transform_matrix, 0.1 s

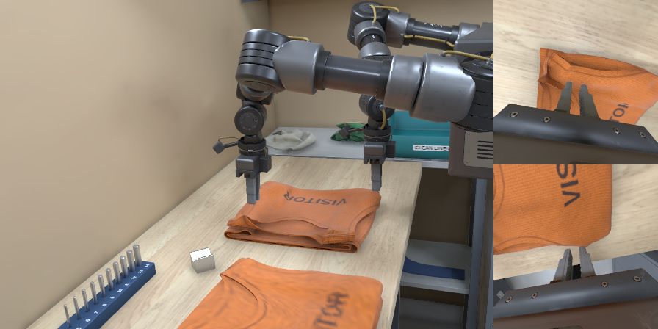R 336 15 984, 0 0 -100, 20 -98 0, 15. L 592 200 980, 5 1 -100, 20 -98 0, 15. Base. Camera -75 1183 1470, 54 -78 -32, -84 -54 -8
right matrix: 0.980 0.197 0.000 0.336 0.197 -0.980 0.004 0.015 0.000 -0.004 -1.000 0.984; gripper: 0.015
left matrix: 0.978 0.200 0.053 0.592 0.200 -0.980 0.007 0.200 0.053 0.003 -0.999 0.980; gripper: 0.015
base: 0.000 0.000 0.000

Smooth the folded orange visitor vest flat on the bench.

right matrix: 0.980 0.197 0.001 0.336 0.197 -0.980 0.004 0.014 0.002 -0.004 -1.000 0.984
left matrix: 0.978 0.200 0.051 0.589 0.200 -0.980 0.010 0.208 0.052 0.001 -0.999 0.980
